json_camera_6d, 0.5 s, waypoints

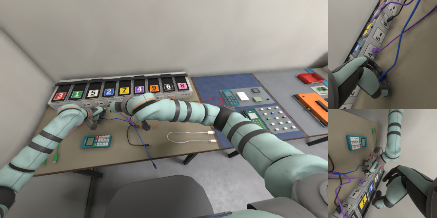R -176 -16 490, -15 -18 97, -99 7 -14, 18, tips 14 18 90, 14 61 92, 5 36 62. L -344 50 652, -13 55 83, -27 78 -56, 11, tips 14 -22 90, 15 -56 91, 6 -36 62. Base. Head -9 46. Camera 1329, 2 -58 -82
{"right": {"position": [-0.176, -0.016, 0.490], "rotation": [0.040, 0.981, 0.188, -0.988, 0.067, -0.140], "gripper": 0.018, "thumb": [0.014, 0.018, 0.090], "index": [0.014, 0.061, 0.092], "middle": [0.005, 0.036, 0.062]}, "left": {"position": [-0.344, 0.050, 0.652], "rotation": [0.954, 0.296, -0.050, -0.272, 0.784, -0.559], "gripper": 0.011, "thumb": [0.014, -0.022, 0.090], "index": [0.015, -0.056, 0.091], "middle": [0.006, -0.036, 0.062]}, "base": [0.000, 0.000, 0.000], "head": [-0.149, 0.798]}

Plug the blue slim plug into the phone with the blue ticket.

{"right": {"position": [-0.176, -0.016, 0.490], "rotation": [0.040, 0.981, 0.188, -0.988, 0.067, -0.140], "gripper": 0.018, "thumb": [0.014, 0.018, 0.090], "index": [0.014, 0.060, 0.092], "middle": [0.005, 0.036, 0.062]}, "left": {"position": [-0.344, 0.052, 0.653], "rotation": [0.953, 0.299, -0.051, -0.274, 0.780, -0.562], "gripper": 0.004, "thumb": [0.014, -0.028, 0.090], "index": [0.015, -0.051, 0.091], "middle": [0.006, -0.036, 0.062]}, "base": [0.000, 0.000, 0.000], "head": [-0.149, 0.798]}
